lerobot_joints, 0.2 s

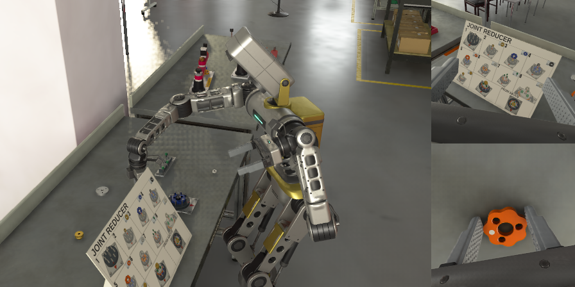R joints 82 15 -95 58 -93 79 -145, 561 -105 834, 0 0 -100, -14 99 0, 55. L joints 17 58 53 143 -101 96 18, 341 358 1210, 95 -11 -29, -14 -98 -10, 110. Torso joints 386. Base. Camera 791 1441 1951, -29 -82 -50, -95 32 2
{"right_j1.pos": 81.7, "right_j2.pos": 15.4, "right_j3.pos": -95.0, "right_j4.pos": 57.5, "right_j5.pos": -93.2, "right_j6.pos": 79.4, "right_j7.pos": -145.3, "right_grip.pos": 50, "left_j1.pos": 16.7, "left_j2.pos": 58.1, "left_j3.pos": 52.8, "left_j4.pos": 142.5, "left_j5.pos": -100.9, "left_j6.pos": 96.3, "left_j7.pos": 17.6, "left_grip.pos": 100, "t1.pos": 385.8, "forward.pos": 0.0, "left.pos": 0.0, "turn_left.pos": 0.0}

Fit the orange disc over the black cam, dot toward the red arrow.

{"right_j1.pos": 82.3, "right_j2.pos": 15.5, "right_j3.pos": -94.8, "right_j4.pos": 58.0, "right_j5.pos": -93.0, "right_j6.pos": 80.1, "right_j7.pos": -143.4, "right_grip.pos": 45, "left_j1.pos": 16.7, "left_j2.pos": 58.0, "left_j3.pos": 52.9, "left_j4.pos": 142.5, "left_j5.pos": -100.9, "left_j6.pos": 96.3, "left_j7.pos": 17.6, "left_grip.pos": 100, "t1.pos": 385.8, "forward.pos": -0.1, "left.pos": 0.0, "turn_left.pos": 0.0}
